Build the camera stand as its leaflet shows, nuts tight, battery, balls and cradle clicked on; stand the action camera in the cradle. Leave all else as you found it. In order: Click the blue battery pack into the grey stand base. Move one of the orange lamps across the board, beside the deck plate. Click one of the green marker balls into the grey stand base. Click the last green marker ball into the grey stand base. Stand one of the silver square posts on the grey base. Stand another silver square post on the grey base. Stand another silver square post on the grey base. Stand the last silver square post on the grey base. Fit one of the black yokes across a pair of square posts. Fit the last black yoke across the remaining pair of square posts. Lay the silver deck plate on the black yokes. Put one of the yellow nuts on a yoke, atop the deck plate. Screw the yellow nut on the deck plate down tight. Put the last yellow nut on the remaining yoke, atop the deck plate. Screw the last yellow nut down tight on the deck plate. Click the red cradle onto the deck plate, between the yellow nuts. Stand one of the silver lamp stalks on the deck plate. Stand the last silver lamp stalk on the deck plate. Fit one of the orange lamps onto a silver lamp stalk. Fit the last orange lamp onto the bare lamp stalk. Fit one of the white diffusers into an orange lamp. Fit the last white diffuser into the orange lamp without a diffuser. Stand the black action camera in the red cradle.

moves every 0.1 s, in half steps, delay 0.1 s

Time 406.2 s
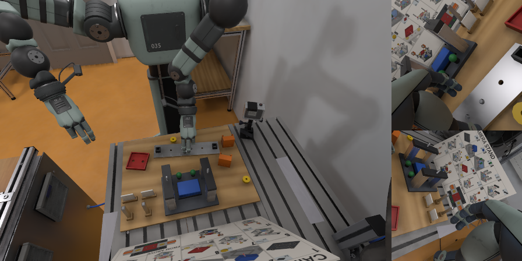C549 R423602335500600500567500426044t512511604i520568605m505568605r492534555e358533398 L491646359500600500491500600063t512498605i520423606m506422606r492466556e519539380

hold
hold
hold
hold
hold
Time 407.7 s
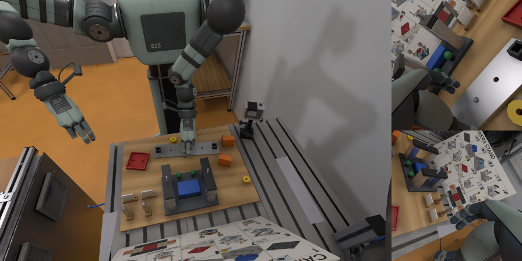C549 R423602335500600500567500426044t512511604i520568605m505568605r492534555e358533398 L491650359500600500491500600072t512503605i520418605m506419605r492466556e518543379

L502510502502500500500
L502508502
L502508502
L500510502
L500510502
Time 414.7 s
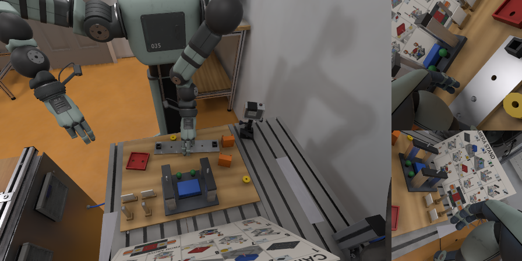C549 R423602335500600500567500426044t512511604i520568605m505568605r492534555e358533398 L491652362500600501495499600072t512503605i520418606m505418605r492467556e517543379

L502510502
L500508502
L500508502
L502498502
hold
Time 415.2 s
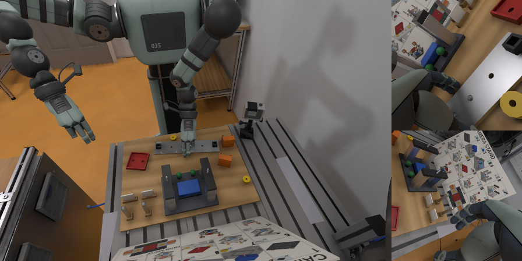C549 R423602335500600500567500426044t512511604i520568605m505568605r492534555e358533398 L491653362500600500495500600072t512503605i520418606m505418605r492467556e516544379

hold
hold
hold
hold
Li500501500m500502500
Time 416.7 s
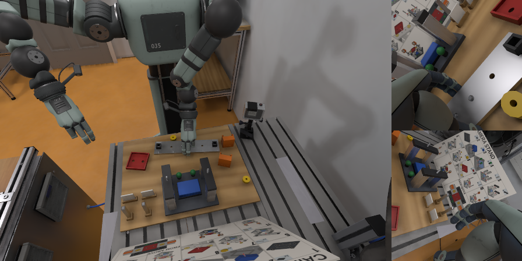C549 R423602335500600500567500426044t512511604i520568605m505568605r492534555e358533398 L492653362500600501495499600057t513496605i520427606m505426605r492467556e517544379

hold
Lt500496500i500503500m500503500r500500499
Lt501485499i500509500m500509499r500500498
Lt501474497i499514499m500514498r500500497
Lt502472496i499514499m500514497
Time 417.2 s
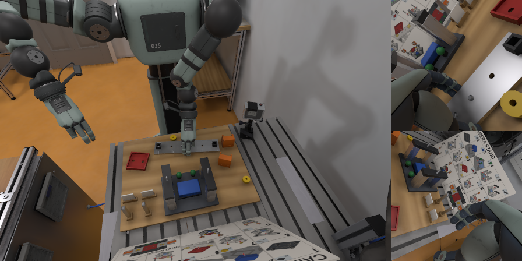C549 R423602335500600500567500426044t512511604i520568605m505568605r492534555e358533398 L492653362500600501495499600053t513493605i520428606m505428605r492467554e517544379

Lt502471495i499516499m499515497r500500498
Lr500500498
Li499515498r500500498
Lm500515497r500500498
hold
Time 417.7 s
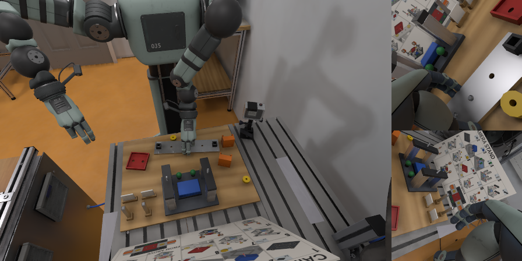C549 R423602335500600500567500426044t512511604i520568605m505568605r492534555e358533398 L491653362500600501495499600052t513493605i520428605m505428605r492466551e517544379

L502496502r500500498
L502480502
L502458502
L501428504t502471493i499518498m499517497r500499498
L502406498t501484494i499514498m500513498
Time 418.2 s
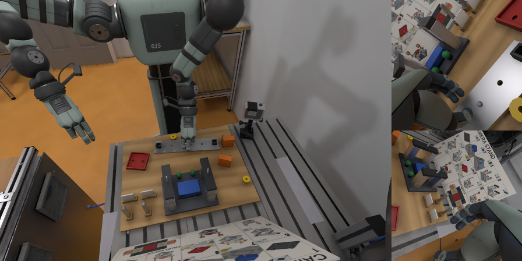C549 R423602335500600500567500426044t512511604i520568605m505568605r492534555e358533398 L491642362499600501495499600007t515464600i519445603m505445602r492466548e518536381

L505396478500496498500t500489496i499512498m500512498
L504420470t498513506i501495502m501495503r500501508
L502462482500498500500t498513507i502494503m500494504r500501508
Lt498510505i501499502m500498503
Lt499500502m500503501
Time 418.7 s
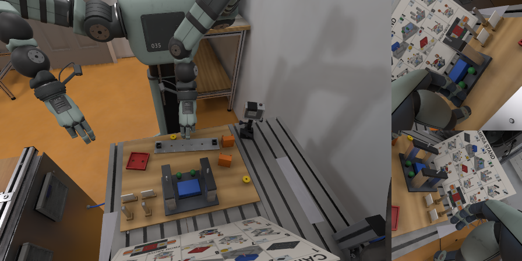C549 R423602335500600500567500426044t512511604i520568605m505568605r492534555e358533398 L492628357500600501493499600013t513471604i520446605m505446605r492467555e524522389

Lt500496500i500506500m500505500
Lt500495500i500505500m500505500
Lt500495500i500505500m500505500
Lt500502500i500499500m500499500
L502514511t500509500i500494500m500494500
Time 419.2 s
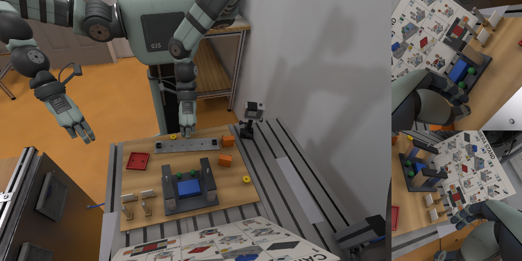C549 R423602335500600500567500426044t512511604i520568605m505568605r492534555e358533398 L492628357500600501493499600001t513466605i520453606m505452605r492467555e524523389

L499534522498500502500t500512500i500490500m500491500
L500558531494498501500t500513500i500489500m500489500
L499572533492498500500t500513500i500489500m500489500e450574465
L499560524494500501500t500512500i500489500m500489500e477578466
L499542514496500501500t500512500i500489500m500489500e502564474
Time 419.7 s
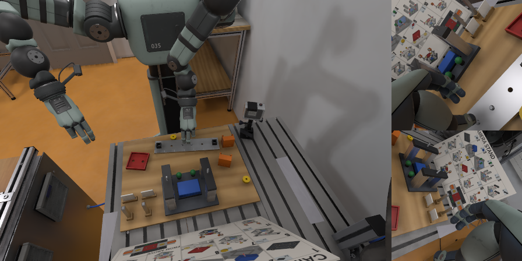C549 R423602335500600500567500426044t512511604i520568605m505568605r492534555e358533398 L491643363500600497492503600034t512484605i520437606m505437605r492467555e515537381

L503522507t500512500i500488500m500489500e507538485
Lt500512500i500488500m500488500e505516495
Lt500511500i500490500m500490500
hold
L500498502m500497500
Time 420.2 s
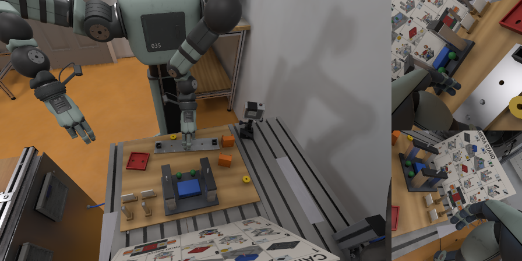C549 R423602335500600500567500426044t512511604i520568605m505568605r492534555e358533398 L491646364500600496492504600067t512500605i520421606m505421605r492467555e516542380

hold
L502502502
L502508502
L502510502
L500510502
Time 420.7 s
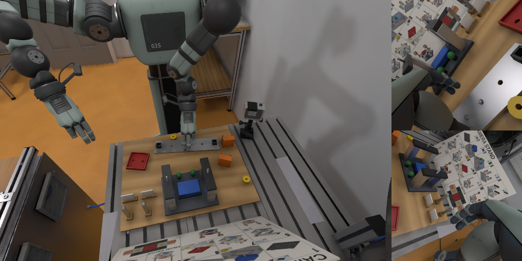C549 R423602335500600500567500426044t512511604i520568605m505568605r492534555e358533398 L491647364500600496492504600069t512502605i520420606m505420605r492467555e516543379

L500510502502500498500
L502508502
L502508502
L502510502e511518494
L502510502e516524493
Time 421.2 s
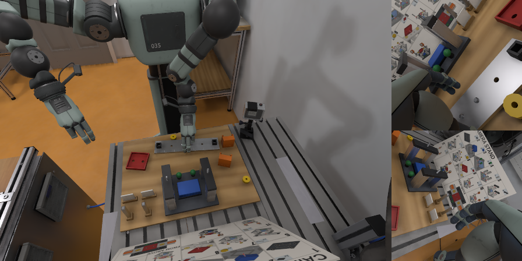C549 R423602335500600500567500426044t512511604i520568605m505568605r492534555e358533398 L491650364500600497492503600069t512502605i520420606m505420605r492467555e516546378

L502508502e518522494
L502508502
L502510502
L500510502
L500508502
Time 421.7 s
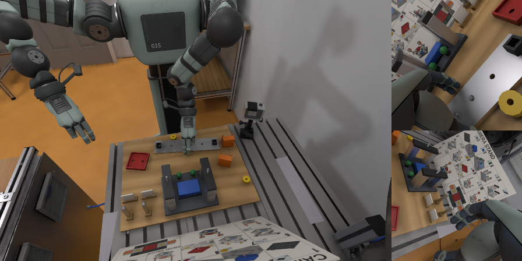C549 R423602335500600500567500426044t512511604i520568605m505568605r492534555e358533398 L491653364501600497492503600069t512502605i520420606m505420605r492467555e518550377

L502508502
L502498502
Lt501499500
L502500502
hold
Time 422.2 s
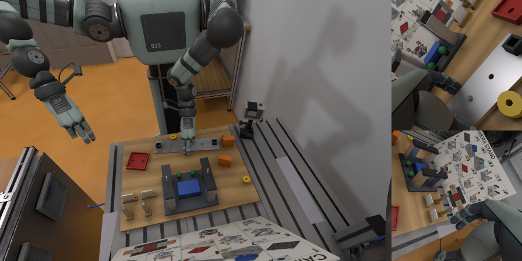C549 R423602335500600500567500426044t512511604i520568605m505568605r492534555e358533397 L491653364500600497492503600069t513502604i520420606m505420605r492467555e518550377

hold
hold
hold
L501500504
hold
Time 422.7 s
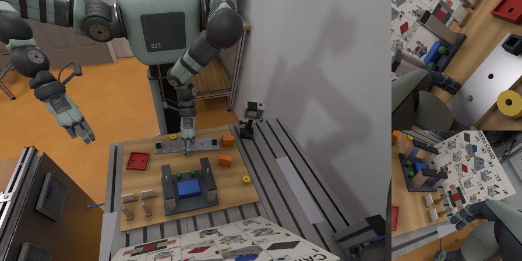C549 R423602335500600500567500426044t512511604i520568605m505568605r492534555e358533398 L491653364501600497492503600069t513501604i520420606m505420605r492467555e518550377

L502502502
Lt500499500m500501500
Lt500495500i500503500m500505500
hold
Lt500494500i500504500m500505500
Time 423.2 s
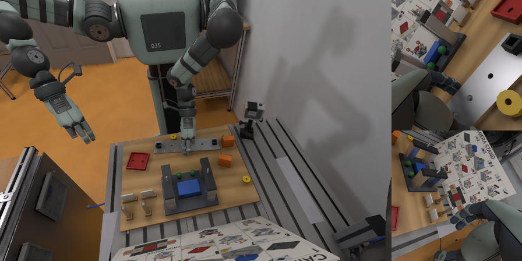C549 R423602335500600500567500426044t512511604i520568605m505568605r492534555e358533397 L491653364500600497492503600065t513501604i520422606m505424605r492467555e518550377

Lt500493501i500503500m500505500
Li500503500m500500499
Lt500493501i500504500m500499500
Lt500495500m500499500
Li500499500
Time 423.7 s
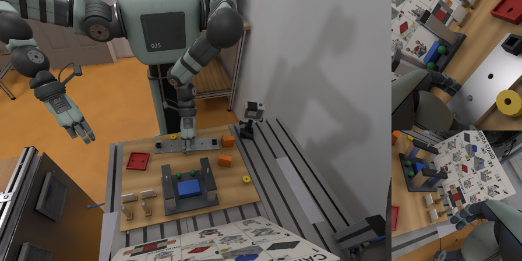C549 R423602335500600500567500426044t512511604i520568605m505568605r492534555e358533397 L491653364500600498492502600061t512499605i520426606m505424605r492467555e519550377

hold
Lt500494500
hold
Lt500494500i500499500
Lt500493500
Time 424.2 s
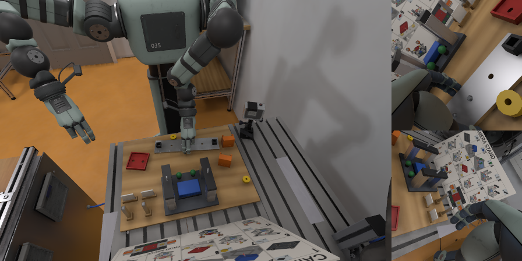C549 R423602335500600500567500426044t512511604i520568605m505568605r492534555e358533397 L491653364500600498492502600060t512497604i520425606m505425605r492467555e518550377

L502500500
Li500499500
Lt500498501
Lt501492500i500502500m500503500r500500499
Lt501485499i500506500m500507499r500500498
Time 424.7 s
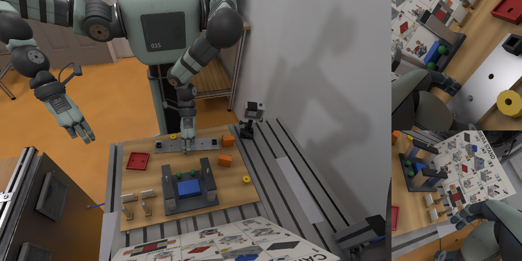C549 R423602335500600500567500426044t512511604i520568605m505568605r492534555e358533397 L491653364500600498492502600056t512494604i520425606m505426605r492467555e518550377

Lt502477497i499510500m500510499r500500497
Lt501477497i499509500m500511498
Lt501476496i499510499m500512498r500500498
Lr500500498
Lr500500498
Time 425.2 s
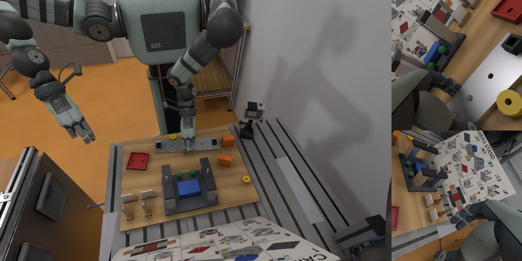C549 R423602335500600500567500426044t512511604i520568605m505568605r492534555e358533397 L491653364500600498492502600053t512492604i520427605m506427605r492466551e518550377

Li500510500r500500498
L502498502500500500500
Lr500500498
L502498500
L502494500
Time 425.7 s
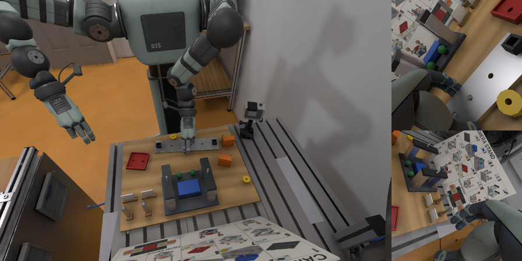C549 R423602335500600500567500426044t512511604i520568605m505568605r492534555e358533397 L491653364500600498492502600053t513492604i520426605m506427605r492466549e519550377

L502488502i499510500r500499499
L502486502
L502490502t502477496i499511499m499514498
L500492502i499511499m499516497r500499499
L500492502
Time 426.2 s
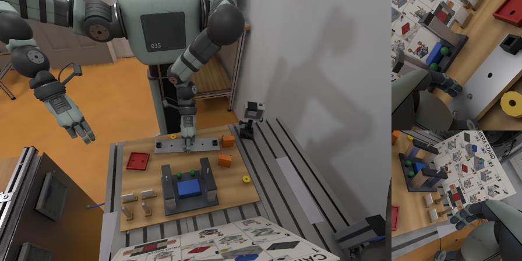C549 R423602335500600500567500426044t512511604i520568605m505568605r492534555e358533398 L491651364500600498492502600048t512488604i520429606m505427605r492465548e519548378

hold
hold
hold
L502500502
L502504502
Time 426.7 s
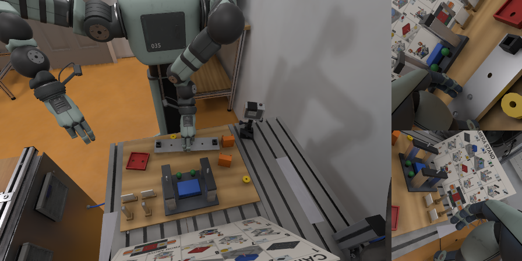C549 R423602335500600500567500426044t512511604i520568605m505568605r492534555e358533398 L491651364500600498492502600048t512489604i519429606m505428606r492465547e519548378

L502506502
L502506502
L502506502t501487499i500505500m500508499
L502498502t500498500i500501500m500501500
L502498502t500500499i500499500m500499500
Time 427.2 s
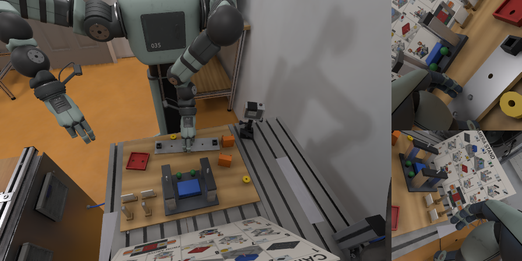C549 R423602335500600500567500426044t512511604i520568605m505568605r492534555e358533397 L491652364501600497492503600049t512490605i519430606m505427606r492465547e518549377

Lt500501500i500499500m500499500
Li500498500m500498500
Lt500502500i500497500m500497500
Lt500504500i500494500m500495500
Lt500510500i500491500m500492500r500501504
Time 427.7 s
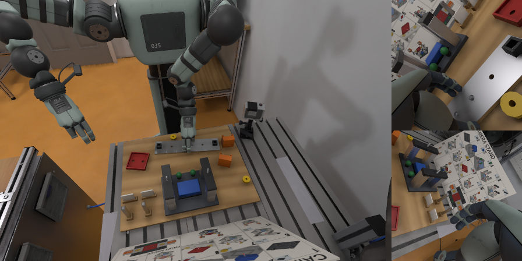C549 R423602335500600500567500426044t512511604i520568605m505568605r492534555e358533398 L491652364500600498492502600054t512492604i519426606m505425605r492465547e519548377

Lt500511500i500490500m500491500
Li500494500m500494500r500500505
R503500505t500502500i500499500m500499500 Li500499500m500498500r500501505
R517510514500494500500t500506500i500495500m500495500 Lm500501500
R538526525500488500500 Lm500502500
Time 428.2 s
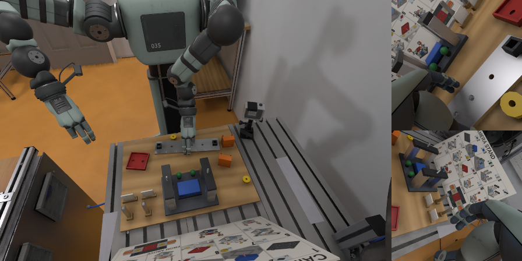C549 R424603336500600500568500427041t512512604i520567605m505567605r492534555e358533397 L491652364501600498492502600072t512503604i520418606m505417605r492466554e519548377

R559548537500472500500t500501500i500498500m500498500
R576566547500456500500t501505499i500497499m500498499
R583576553498444500500t501500500i500498500m500499500 Lm500501500
R584580555498436500500t500503500i500498500m500498500
R585580553500436498500t500509498i499495499m500495499r500500498
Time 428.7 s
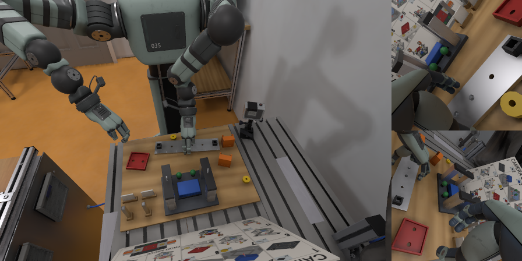C549 R444622348499600499592501462033t513517604i520562605m505563605r492534555e369533381 L491652364501600498492502600071t512503604i519419606m505419605r492467555e519548377

R583578553500438498500t499500500i500499500m500499500r500499500
R577576549500446498500t500498500i500501500
R568572543500456498500t500495501r500500501
R549558531498472498500e557544455
R525540518498488500500e528536475
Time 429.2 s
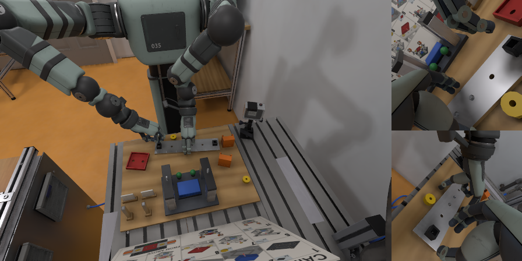C549 R463642359500600500600500505031t513517604i520562605m505561605r492534555e389543362 L492652364500600498492502600071t512503604i519419606m505419605r492467555e519548377

R508520510498496500500
hold
hold
R502498500
hold
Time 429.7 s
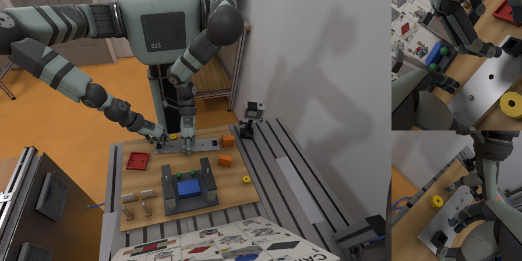C549 R464644360500600499600500507032t513517604i520562605m505561605r492534555e391546361 L491652364501600498492502600071t512503604i519419606m505419605r492467555e518548377

R502504502
R502512502
R502518502
R502522502t500502500i500499500m500499500
R502518502t500505500i500496500m500496500
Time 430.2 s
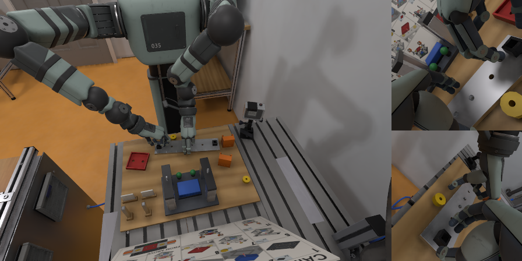C549 R464648360500600499600500507031t513517604i520562605m505561605r492534555e392548360 L491652364500600498492502600071t512503604i519419606m505419605r492467555e519548377

R502512502500500500500t500508500i500492500m500492500
Rt500510500i500490500m500490500
R500500502t500501500i500499500m500499500
Rt501507498i500498499m500497499r500500499
Rt501514495i499495498m500494497r500500497
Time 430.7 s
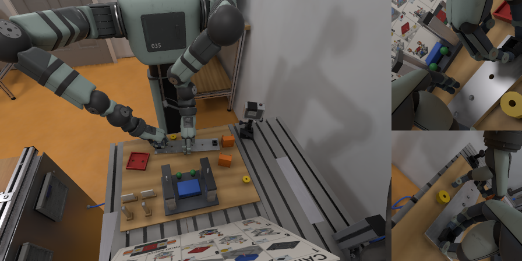C549 R464650360500600499600500507017t513525604i520555605m505555605r492534555e392550359 L491652364500600498492502600071t512503604i519419606m505419605r492467555e519548377

Rt502518493i499491497m499491496
Rt501516494
Rm499491497r500500498
Rr500500498
Rr500500498
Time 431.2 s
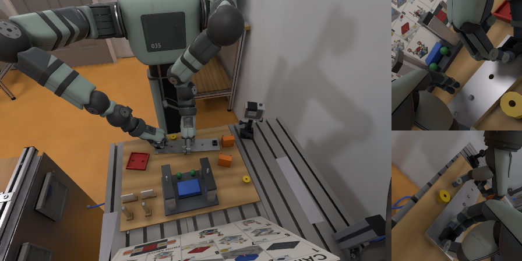C549 R464650360500600499600500507014t513527603i520554605m505554605r492534551e392550359 L491652364500600498492502600071t512503604i519419606m505419605r492467555e518548377

Rr500500498
hold
Rr500500498
R502496502 L502500502
R502494502500500502500 L502500502500500502500
